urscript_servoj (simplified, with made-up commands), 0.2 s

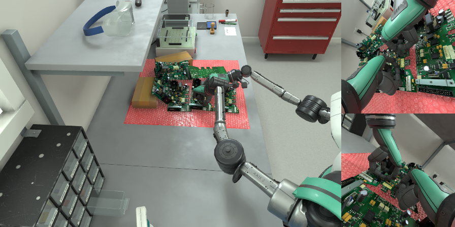R joints 78 15 -31 50 83 -54 -46, 773 -70 19, 28 44 -85, 57 64 52, 0, tips 21 44 80, 18 45 124, 6 43 74, -10 40 66, -22 39 60. L joints 99 6 -71 54 51 -70 22, 732 -3 12, 6 15 -99, -93 37 0, 0, tips 18 -44 104, 23 -54 106, 7 -44 70, -10 -40 62, -21 -40 56. Torso joints 135. Camera 113 659 829, 57 -43 -70, -63 -77 -4
right: servoj([1.3674, 0.2695, -0.5350, 0.8762, 1.4484, -0.9349, -0.8010])
right: rq_move(255)
right: set_thumb([0.021, 0.044, 0.080])
right: set_index([0.018, 0.045, 0.124])
right: set_middle([0.006, 0.043, 0.074])
right: set_ring([-0.010, 0.040, 0.066])
right: set_little([-0.022, 0.039, 0.060])
left: servoj([1.7299, 0.1129, -1.2383, 0.9383, 0.8922, -1.2153, 0.3851])
left: rq_move(255)
left: set_thumb([0.018, -0.044, 0.104])
left: set_index([0.023, -0.054, 0.106])
left: set_middle([0.007, -0.044, 0.070])
left: set_ring([-0.010, -0.040, 0.062])
left: set_little([-0.021, -0.040, 0.056])
set_torso([0.135])

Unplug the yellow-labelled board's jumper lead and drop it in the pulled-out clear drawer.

right: servoj([1.3670, 0.2563, -0.5428, 0.8353, 1.4447, -0.9373, -0.8223])
right: set_thumb([0.021, 0.044, 0.081])
right: set_index([0.019, 0.034, 0.119])
right: set_middle([0.006, 0.044, 0.074])
right: set_ring([-0.010, 0.040, 0.067])
left: servoj([1.7330, 0.1068, -1.2353, 0.9231, 0.8965, -1.2121, 0.3756])
left: set_thumb([0.018, -0.044, 0.105])
left: set_index([0.019, -0.054, 0.106])
left: set_middle([0.007, -0.044, 0.067])
left: set_ring([-0.010, -0.040, 0.059])
left: set_little([-0.020, -0.040, 0.055])
set_torso([0.134])
